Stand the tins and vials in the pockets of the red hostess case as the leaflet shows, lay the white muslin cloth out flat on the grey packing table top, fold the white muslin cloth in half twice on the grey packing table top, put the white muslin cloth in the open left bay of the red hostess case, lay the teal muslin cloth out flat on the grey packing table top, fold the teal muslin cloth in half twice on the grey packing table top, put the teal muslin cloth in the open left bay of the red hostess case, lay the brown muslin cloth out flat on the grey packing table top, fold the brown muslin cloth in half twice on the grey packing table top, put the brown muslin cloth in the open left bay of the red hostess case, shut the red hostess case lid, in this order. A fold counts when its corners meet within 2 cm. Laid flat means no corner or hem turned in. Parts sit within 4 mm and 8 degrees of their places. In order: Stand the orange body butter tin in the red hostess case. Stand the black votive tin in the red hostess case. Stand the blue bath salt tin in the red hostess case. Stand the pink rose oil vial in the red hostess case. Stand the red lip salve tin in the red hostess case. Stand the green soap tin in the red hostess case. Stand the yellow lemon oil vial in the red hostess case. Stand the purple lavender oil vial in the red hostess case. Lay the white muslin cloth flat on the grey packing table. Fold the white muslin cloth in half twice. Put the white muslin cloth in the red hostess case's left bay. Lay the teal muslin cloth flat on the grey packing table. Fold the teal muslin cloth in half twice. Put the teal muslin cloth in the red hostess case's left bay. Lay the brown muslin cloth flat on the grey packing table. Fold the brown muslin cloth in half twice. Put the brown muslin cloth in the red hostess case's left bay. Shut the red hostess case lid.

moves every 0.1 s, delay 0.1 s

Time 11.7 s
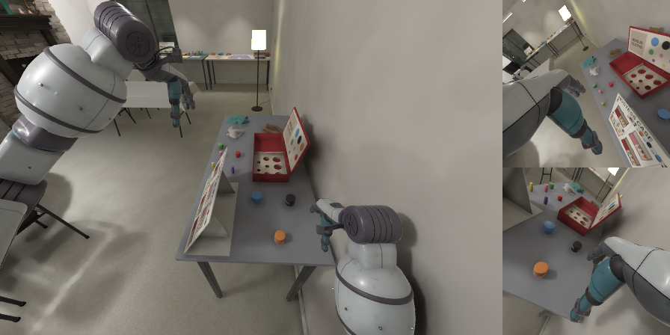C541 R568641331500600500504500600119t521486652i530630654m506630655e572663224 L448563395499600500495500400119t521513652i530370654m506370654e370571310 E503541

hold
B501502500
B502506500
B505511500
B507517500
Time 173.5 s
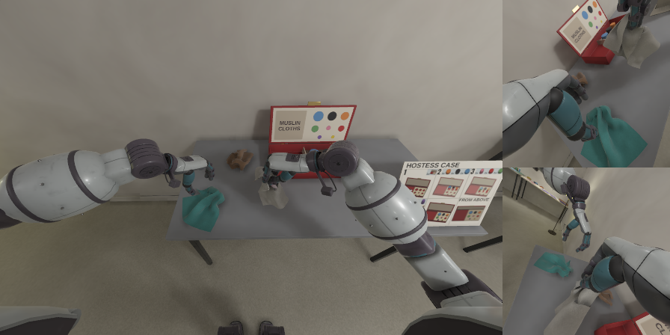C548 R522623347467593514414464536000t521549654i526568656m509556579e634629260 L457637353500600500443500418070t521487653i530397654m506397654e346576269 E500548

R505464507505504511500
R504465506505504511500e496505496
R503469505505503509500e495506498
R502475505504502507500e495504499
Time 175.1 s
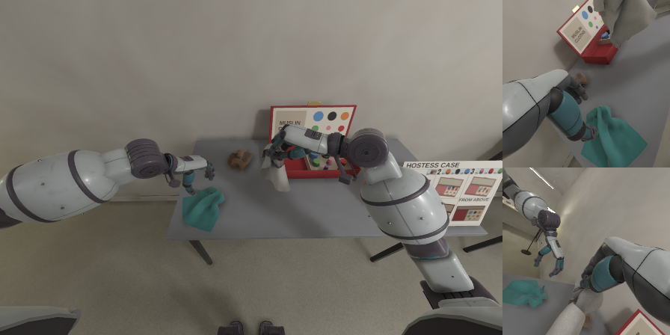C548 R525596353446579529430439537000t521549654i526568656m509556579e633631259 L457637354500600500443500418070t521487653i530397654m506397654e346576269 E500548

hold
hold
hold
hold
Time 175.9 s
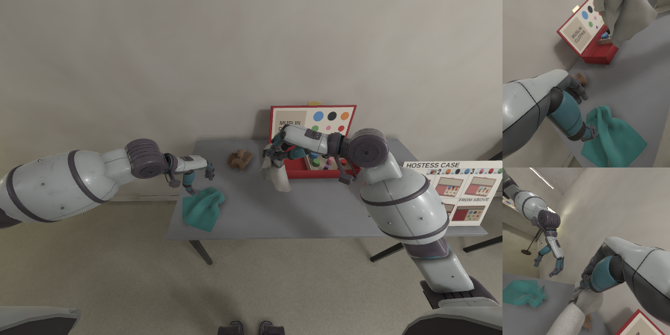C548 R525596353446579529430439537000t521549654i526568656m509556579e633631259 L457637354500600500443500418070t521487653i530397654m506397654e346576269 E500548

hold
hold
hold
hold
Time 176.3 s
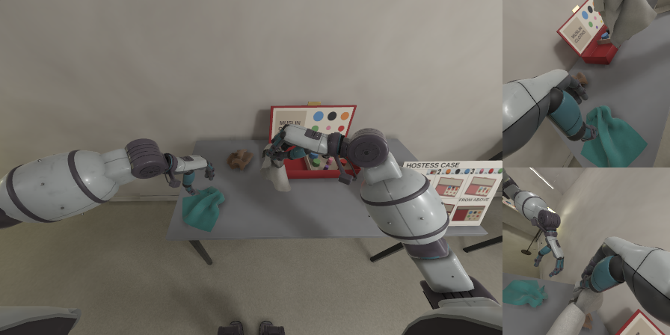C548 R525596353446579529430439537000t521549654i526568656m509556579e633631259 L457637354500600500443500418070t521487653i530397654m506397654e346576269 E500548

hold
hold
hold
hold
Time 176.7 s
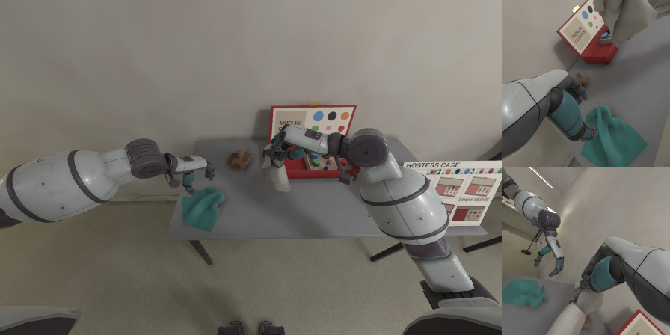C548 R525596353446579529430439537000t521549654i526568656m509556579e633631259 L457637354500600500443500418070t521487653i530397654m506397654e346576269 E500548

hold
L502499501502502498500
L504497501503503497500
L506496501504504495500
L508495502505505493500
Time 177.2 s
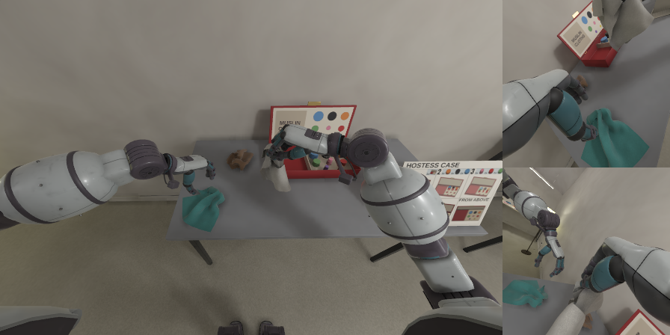C548 R525596353446579529430439537000t521549654i526568656m509556579e633631259 L458636354503600503440504420070t521487653i530397654m506397654e346576268 E500548

L510494504507507491500
L511493504508508490500
L511493504508508490500
L512493504507508490500
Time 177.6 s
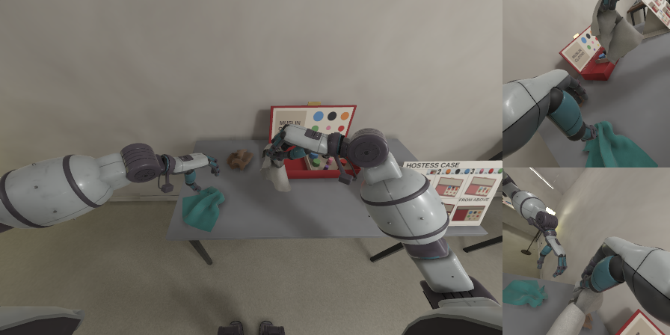C548 R525596353446579529430439537000t521549654i526568656m509556579e633631259 L463633355515598511435518426070t521487653i530397654m506397654e344575265 E500548

L512494504507508490500
L512494504508508490500
L512494504508508490500
L512494504508508490500
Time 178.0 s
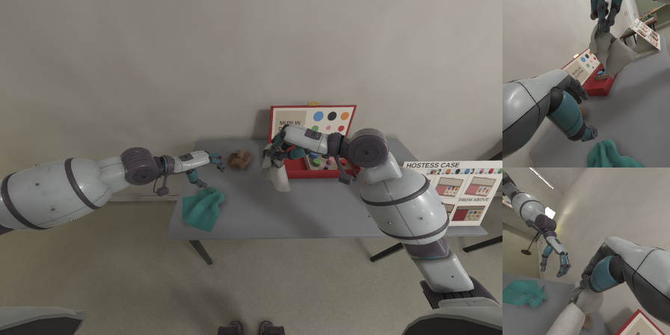C548 R525596353446579529430439537000t521549654i526568656m509556579e633631259 L469630358532593520430537439070t521487653i530397654m506397654e343574263 E500548

L512494504507508490500
L511495504506507491500
L510495504506506491500
L510495504506506492500
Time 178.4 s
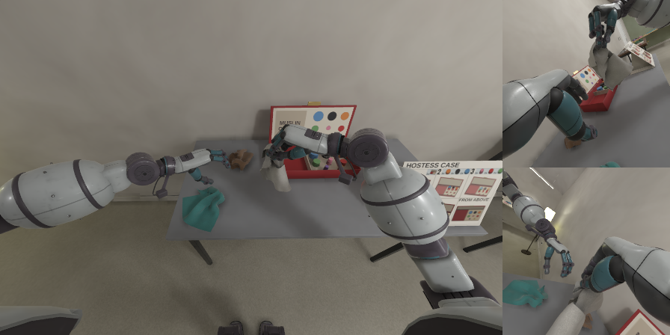C548 R525596353446579529430439537000t521549654i526568656m509556579e633631259 L474627359545586524430551450070t521487653i530397654m506397654e344574265 E500548

L510495503507507492500
L511494504507508491500
L512495504507508490500
L511495504507507491500
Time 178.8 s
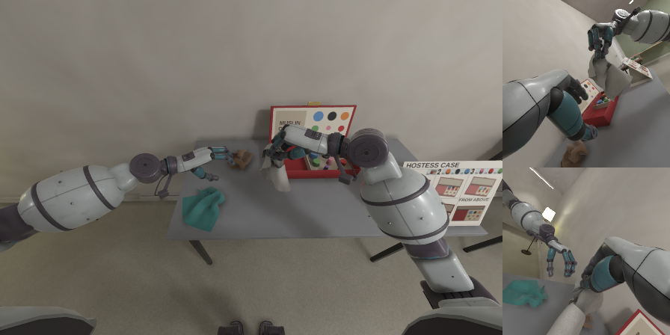C548 R525596353446579529430439537000t521549654i526568656m509556579e633631259 L480624362559576527433565464070t521487653i530397654m506397654e347586263 E500548

L508496503506505493500
L506496502504504495500
L504498502503503496500
hold
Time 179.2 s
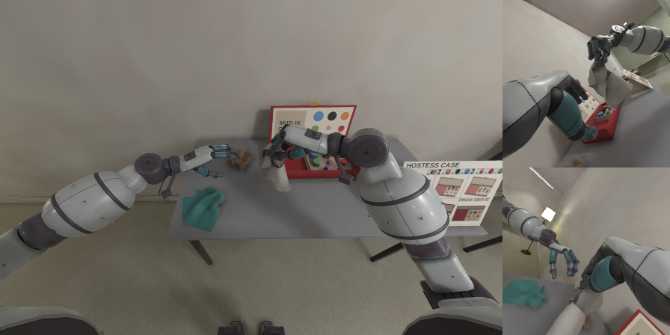C548 R525596353446579529430439537000t521549654i526568656m509556579e633631259 L483622363567569528437573473070t521487653i530397654m506397654e354602260 E500548

L501500500
hold
hold
hold
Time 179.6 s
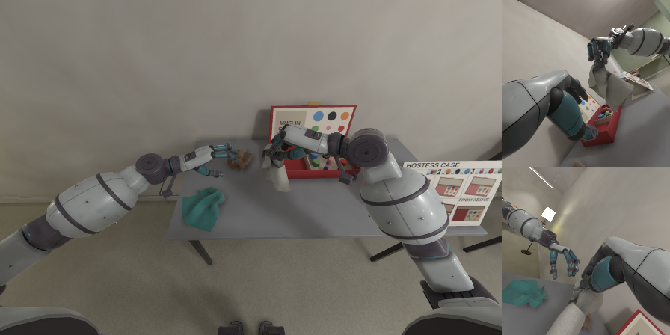C548 R525596353446579529430439537000t521549654i526568656m509556579e633631259 L484622363569567528438574475070t521487653i530397654m506397654e356604260 E500548

hold
L501501500
hold
hold
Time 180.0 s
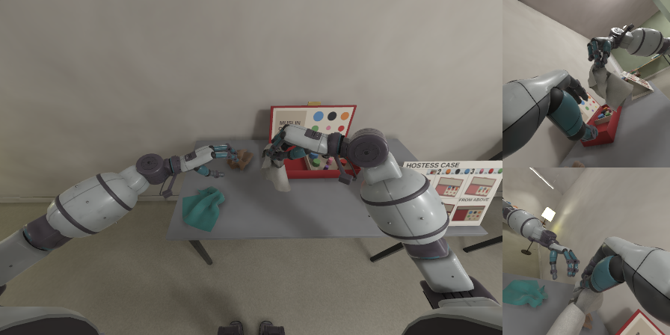C548 R525596353446579529430439537000t521549654i526568656m509556579e633631259 L484622363569567528438574475070t521487653i530397654m506397654e356604260 E500548

hold
hold
hold
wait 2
Lt500502501i499496501m500504499
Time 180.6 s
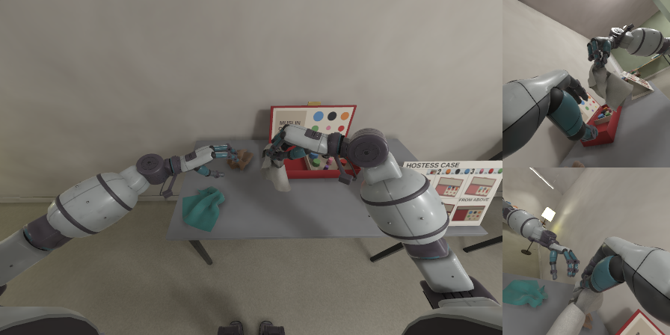C548 R525596353446579529430439537000t521549654i526568656m509556579e633631259 L484622363569567528438574475070t521487653i530397654m506397654e356604260 E500548

Lt500510501i497489501m500525488
Lt500516501i494480500m501543466
Lt500518499i493480498m502540448
Lt500517497i495489498m502522458
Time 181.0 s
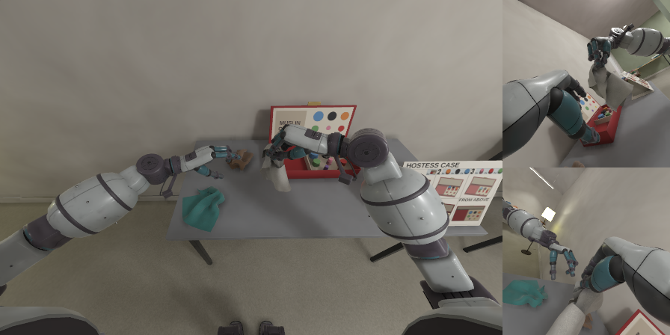C548 R525596353446579529430439537000t521549654i526568656m509556579e633631259 L484622363569567528438574475074t521500655i525380655m507433631e356604260 E500548

Li497494498m501506478
Lm501503492
Li500498499m500500494
hold
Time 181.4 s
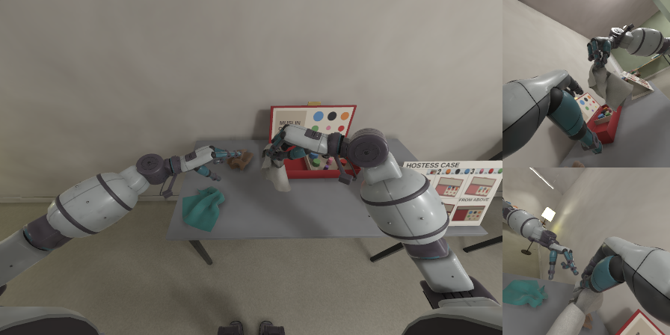C548 R525596353446579529430439537000t521549654i526568656m509556579e633631259 L484622363569567528438574475084t521514652i521371653m508446597e356604260 E500548

L501500500t500493502i500502501
L502500500498500500500t500489502i500502501
L503501501496499500500t500487501i500505500
L504501502494498500500t500488500i500509501
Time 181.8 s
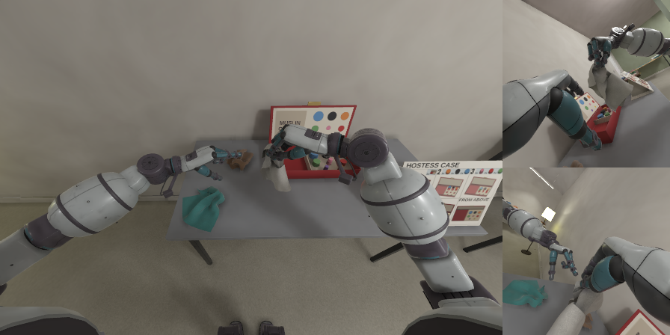C548 R525596353446579529430439537000t521549654i526568656m509556579e633631259 L485622363569567526438574474075t521506653i522375654m508445593e356604260 E500548

L506501502491498500500t500490500i500509500
L508502503489498499500t500490500i500505498
L509503503488498499500t500489500
L509503503487498500500t500489500i500503499
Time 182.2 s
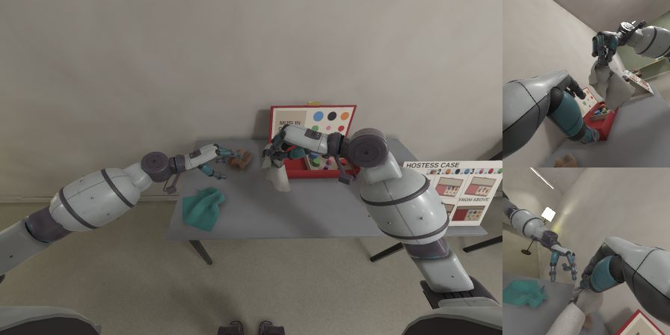C548 R525596353446579529430439537000t521549654i526568656m509556579e633631259 L487623364569570519440570462055t521492653i522389655m508445593e355600265 E500548

L509502504487498500500t500490500i500506500
L509503504487497500500t500497500i500509500
L509504503487497500500t500498500i500511500
L509503503487498500500t500498500i500505500e500481520
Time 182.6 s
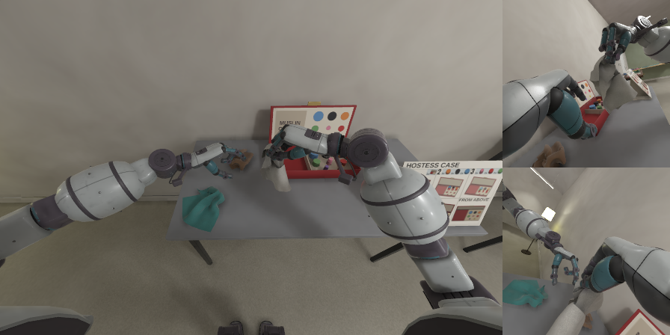C548 R525596353446579529430439537000t521549654i526568656m509556579e633631259 L491625365569572508441562448042t521482653i522394655m508445593e355594272 E500548

L509503503487498500500i500505500
L509503503487497500500t500500499i500502500m500500499
L509503503487497500500t500496500i500506500m500500497
L509503503487498500500t500499500i500502500m500501500
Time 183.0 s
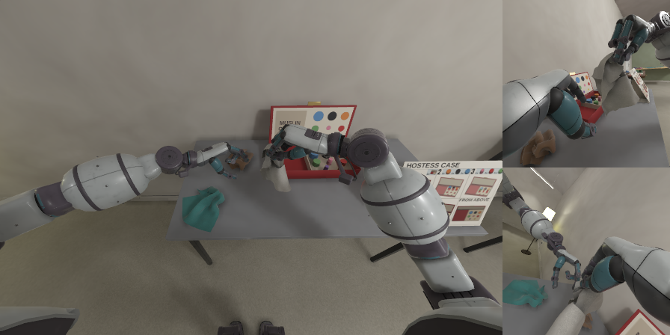C548 R525596353446579529430439537000t521549654i526568656m509556579e633631259 L495626365569572497443551435037t521481653i522402655m508445593e355586280 E500548

L509503503488498500500t500498500i500503500m500501500
L509503503488498500500t500501500i499499500m500500501
L509504503487498500500e506486518
L509504503487497500500
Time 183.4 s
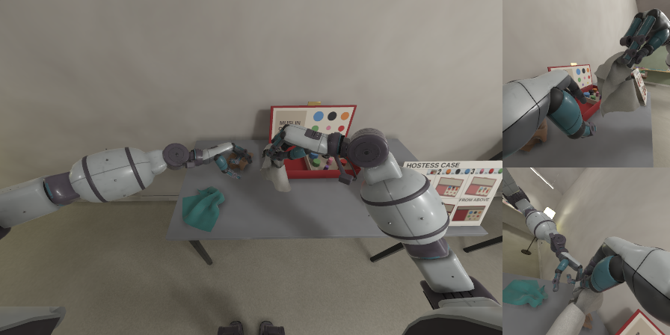C548 R525596353446579529430439537000t521549654i526568656m509556579e633631259 L499628366569570484446536424034t521479653i521404655m508446592e358582287 E500548

L509503504487497500500
L509504503487498500500
L509504503487498500500
L509504503487497500500
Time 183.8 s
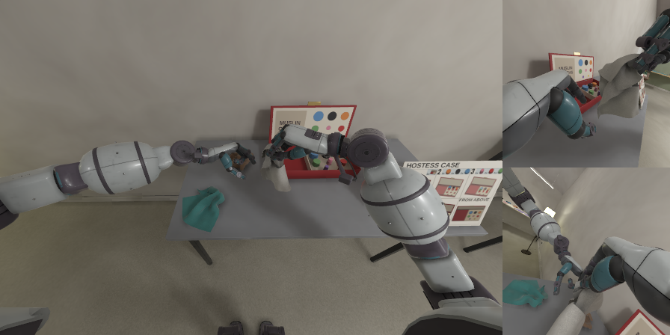C548 R525596353446579529430439537000t521549654i526568656m509556579e633631259 L503629367570566474449522417035t521480653i521404655m508446592e361577294 E500548

L509503503488497500500
L508504502490498500500
L506503502491499500500e506495510
L505502502493499500500
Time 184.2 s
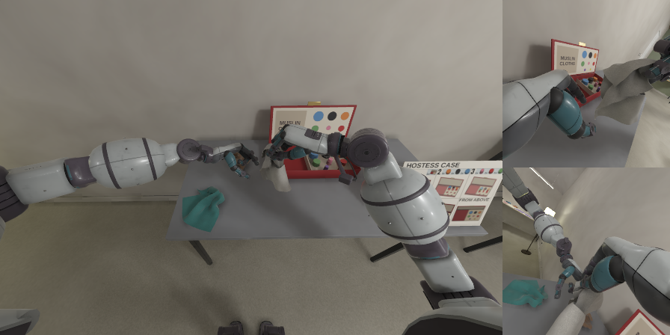C548 R525596353446579529430439537000t521549654i526568656m509556579e633631259 L507631367572560464452505412035t521480653i521404655m508446592e364575300 E500548

L503501502496499500500
hold
hold
L500500499500500500500
hold
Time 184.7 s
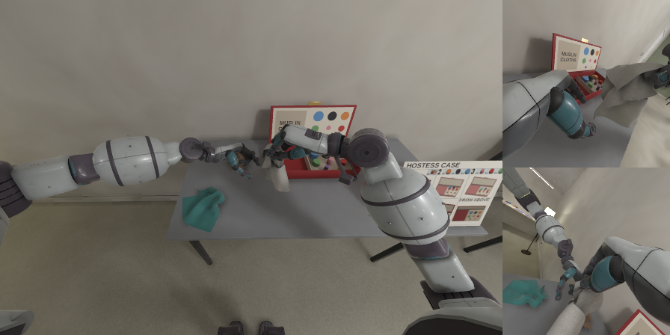C548 R525595353446579529430439537000t521549654i526568656m509556579e633631259 L508631368572557462453500412035t521480653i521404655m508446592e366574302 E500548

hold
hold
hold
hold
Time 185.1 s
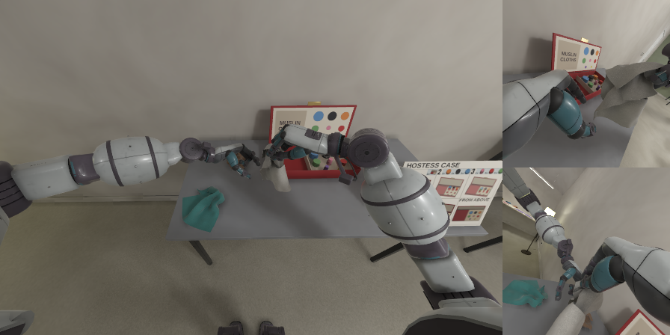C548 R525595353446579529430439537000t521549654i526568656m509556579e633631258 L508631368572557462453500412035t521480653i521404655m508446592e365574302 E500548

hold
hold
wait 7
L502501499
L504503498
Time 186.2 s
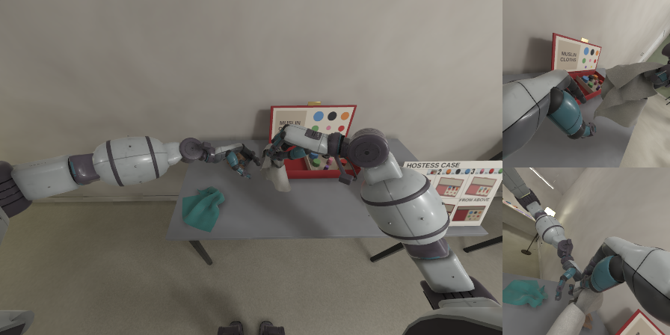C548 R525595353446579529430439537000t521549654i526568656m509556579e633631259 L508631368572557462453500412035t521480653i521404655m508446592e365574302 E500548

L508504497
L510506496
L512507495
L513508495
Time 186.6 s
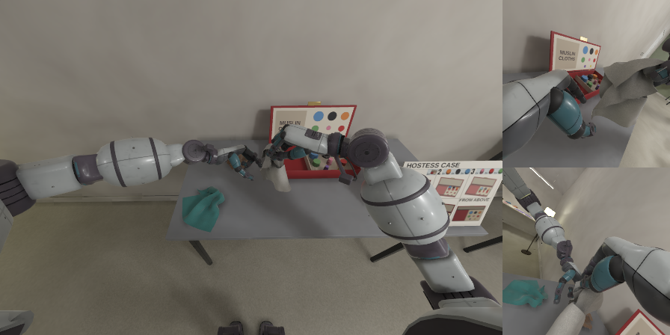C548 R525595353446579529430439537000t521549654i526568656m509556579e633631259 L511632367572557462453500412035t521480653i521404655m508446592e367574303 E500548

L512507496
L509506496
L507505497
L505503498
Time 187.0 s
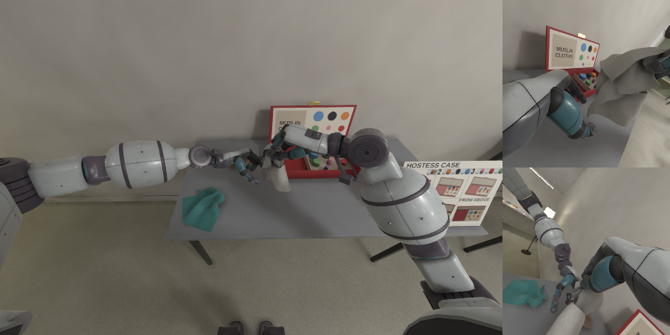C548 R525596353446579529430439537000t521549654i526568656m509556579e633631258 L516636364572557461453500412035t521480653i521404655m508446592e370575306 E500548

hold
hold
hold
hold
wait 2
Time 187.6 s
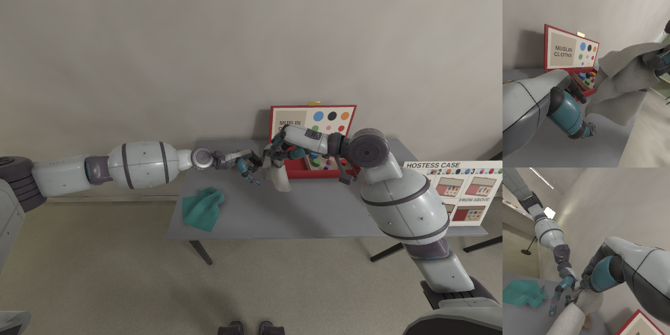C548 R525595353446579529430439537000t521549654i526568656m509556579e633631259 L517637364572557462453500412035t521480653i521404655m508446592e370575307 E500548

hold
Lt500497500i500504500
Lt500495500i501506500
hold
Lt500496500i501506500
Lt500496500i500506500
Li500506500
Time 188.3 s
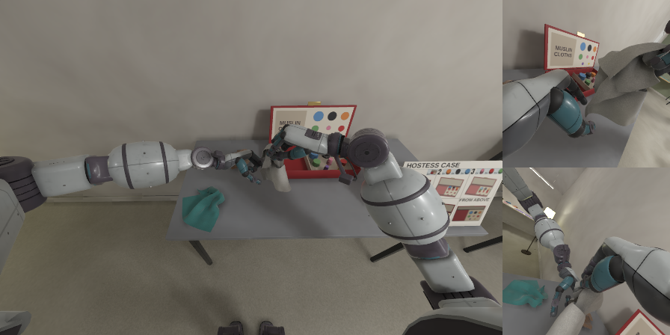C548 R525595353446579529430439537000t521549654i526568656m509556579e633631259 L517637364572557462453500412027t521475653i522409655m508446592e370575307 E500548

Lt500496500i500506500
Lt500496500i501506500
Lt500496500i501506500
Lt500496500i501506500
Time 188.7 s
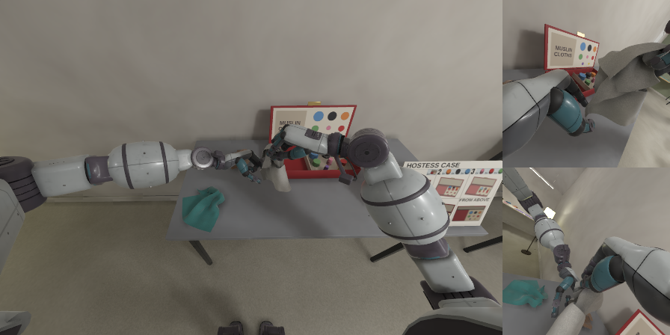C548 R525595353446579529430439537000t521549654i526568656m509556579e633631259 L517637364572557462453500412019t522471653i523417655m508446592e370575307 E500548

Lt500496500i501506500
Lt500495500i501506500
Lt499495500i500505500
Lt499495500i500505500
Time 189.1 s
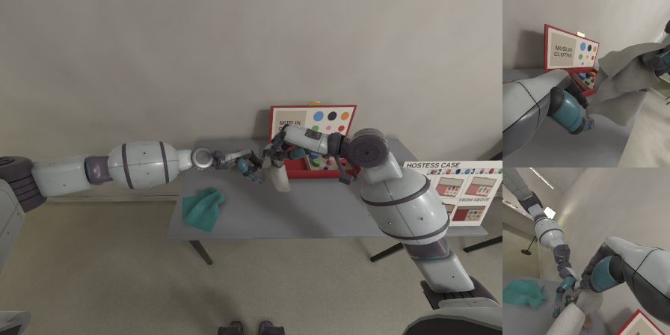C548 R525595353446579529430439537000t521549654i526568656m509556579e633631259 L517637364572557462453500412012t522467653i524423655m508446592e370575307 E500548

Lt500495500i500505500
Lt500495500i501506500
Lt500495500i501506500
Lt500495500i501506500
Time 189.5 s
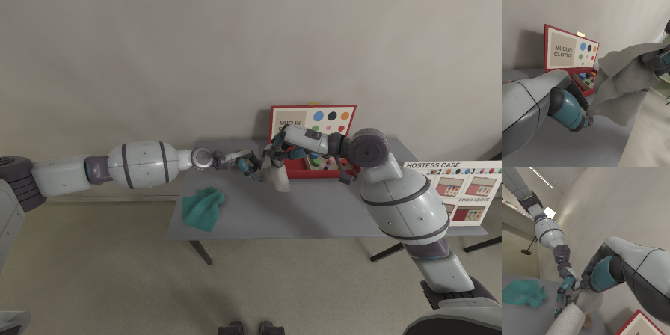C548 R525595353446579529430439537000t521549654i526568656m509556579e633631259 L517637364572557462453500412001t521460653i524430655m508446592e370575307 E500548

Lt500495500i501506499
Lt500495500i501505499
Lt500494500
Lt500493499
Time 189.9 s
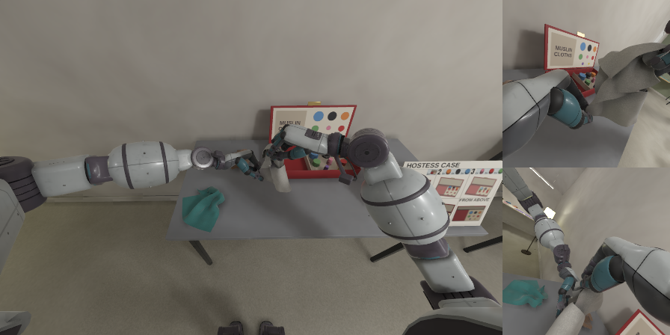C548 R525595353446579529430439537000t521549654i526568656m509556579e633631259 L517637364572557462453500412000t521456654i525436655m508446592e370575307 E500548

Lt501492498i501507498
Lt502482494i503517494m500500497
Lt503474490i504525489m500501496
Lt503472489i504526488m500500496
